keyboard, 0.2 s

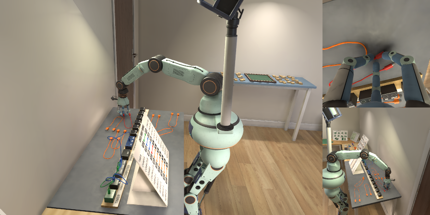R -262 820 1682, -1 100 8, 75 -5 66, 20, tips 0 -15 146, 21 12 145, -13 7 146. Base. Camera 843, 2 41 91, 100 -4 0

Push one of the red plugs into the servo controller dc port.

> f4 z3 index 2 2 1
